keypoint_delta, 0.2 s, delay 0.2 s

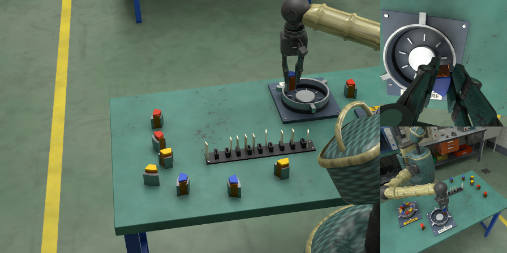R 262 1109 1679, 0 100 0, -100 0 4, 22. Base. Camera 1234, -4 61 79, 100 6 0

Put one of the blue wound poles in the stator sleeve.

R500504500477500500521500498
